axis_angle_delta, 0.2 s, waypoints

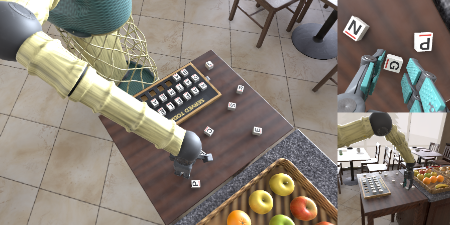R 838 -411 920, 0 0 -100, 31 -95 0, 40. Base. Camera 950 -596 1768, -31 35 -89, 80 60 -4

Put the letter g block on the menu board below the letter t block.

position: 0.0 0.0 0.0; rotation: -0.22 -0.97 -0.06 0.3
base: 0.0 0.0 0.0
